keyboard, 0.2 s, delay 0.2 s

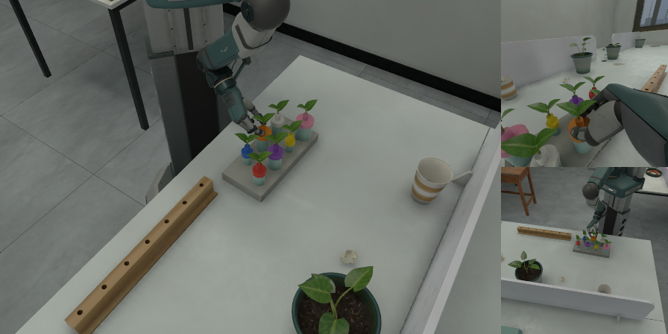R 31 827 851, 71 70 -8, -11 0 -99, 12, tips 16 27 124, 16 65 125, 7 43 68. Base. Camera 938, 0 76 65, 100 0 0

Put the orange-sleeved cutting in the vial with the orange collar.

> a8 r8 w1 e1 middle -1 0 1
